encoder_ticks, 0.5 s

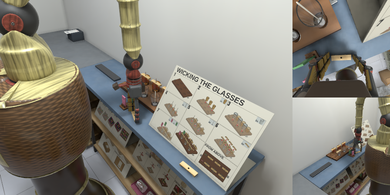R joints 34 22 56 100 1 3 3, 341 -211 21, 0 0 -100, -62 -79 0, 85. Torso joints 363. Camera -273 -730 666, 66 49 -57, 60 -80 1
2439,2294,2682,3183,2061,2079,2080,85,363

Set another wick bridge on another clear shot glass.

2438,2294,2681,3183,2056,2080,2083,68,363
